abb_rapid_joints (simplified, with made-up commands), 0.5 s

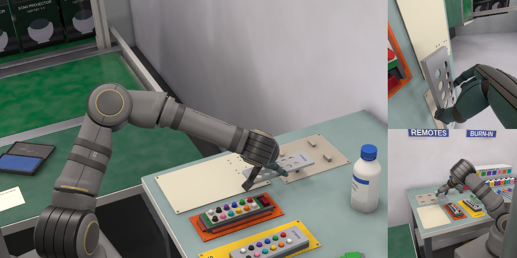R joints 139 -48 112 101 104 70 -157, 589 20 65, 60 -10 -79, 17 99 1, 31, tips 12 9 105, 13 69 105, 6 37 53. Torso joints 494. Base. Camera -159 -921 965, 41 73 -55, 84 -53 -8
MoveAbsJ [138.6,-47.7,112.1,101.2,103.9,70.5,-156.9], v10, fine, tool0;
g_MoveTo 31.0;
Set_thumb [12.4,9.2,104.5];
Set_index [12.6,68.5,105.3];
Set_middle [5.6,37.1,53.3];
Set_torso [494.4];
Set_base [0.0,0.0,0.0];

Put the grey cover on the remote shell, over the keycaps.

MoveAbsJ [118.5,-33.2,93.0,132.7,97.2,71.6,-172.8], v300, fine, tool0;
g_MoveTo 16.1;
Set_thumb [13.7,32.5,100.6];
Set_index [14.7,45.7,101.3];
Set_middle [5.6,37.2,53.2];
Set_base [0.1,0.0,0.0];
